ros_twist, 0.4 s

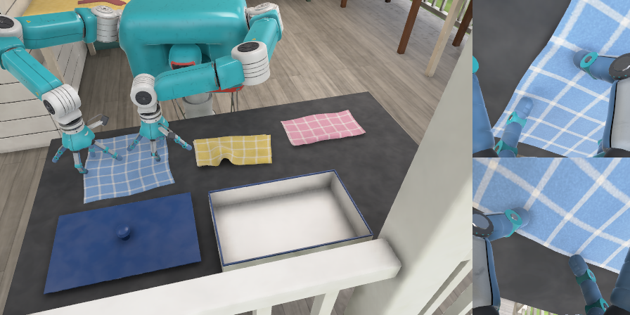R 486 -257 25, 2 1 -100, 100 4 2, 55, tips 0 -34 123, 96 0 109, 0 34 123, -96 0 108. L 433 -54 26, -1 0 -100, 100 3 -1, 56, tips 0 34 123, 92 0 112, 0 -35 124, -92 0 112. Base. Camera 1199 227 719, -73 -4 -69, -3 100 -3

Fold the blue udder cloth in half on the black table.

right_twist: {linear: {x: 0.000, y: 0.001, z: 0.025}, angular: {x: 0.00, y: 0.00, z: 0.00}}
right_gripper: {position: 0.056}
right_thumb: {thumb_x: 0.000, thumb_y: 0.000, thumb_z: 0.000}
right_index: {index_x: 0.000, index_y: 0.000, index_z: 0.000}
right_middle: {middle_x: 0.000, middle_y: 0.000, middle_z: 0.000}
right_ring: {ring_x: 0.000, ring_y: 0.000, ring_z: 0.000}
left_twist: {linear: {x: 0.001, y: 0.001, z: 0.025}, angular: {x: 0.00, y: 0.00, z: 0.00}}
left_gripper: {position: 0.056}
left_thumb: {thumb_x: 0.000, thumb_y: 0.000, thumb_z: 0.000}
left_index: {index_x: 0.000, index_y: 0.000, index_z: 0.000}
left_middle: {middle_x: 0.000, middle_y: 0.000, middle_z: 0.000}
left_ring: {ring_x: -0.004, ring_y: 0.000, ring_z: -0.004}
cmd_vel: {linear: {x: 0.000, y: 0.000}, angular: {z: 0.000}}
